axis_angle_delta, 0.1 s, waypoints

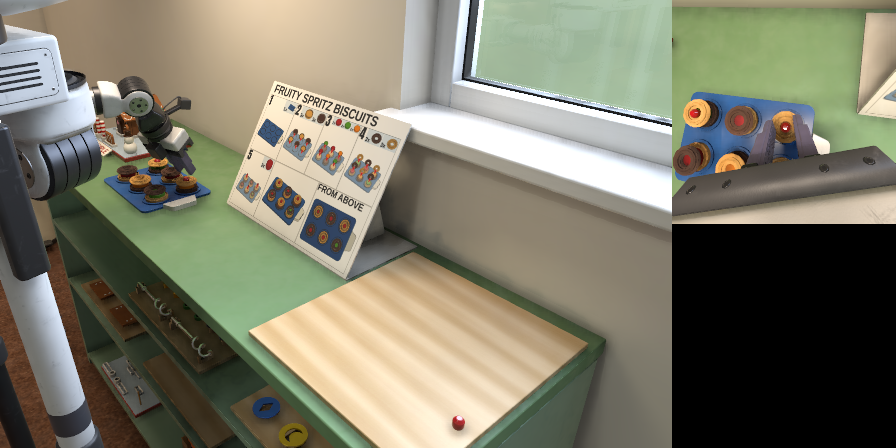R 642 268 69, 49 9 -87, 17 -99 -1, 26. Camera -80 -787 560, 69 56 -46, 63 -77 0

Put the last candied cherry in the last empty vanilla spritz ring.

position: -0.3 -2.8 3.0; rotation: -0.33 0.93 0.15 0.3
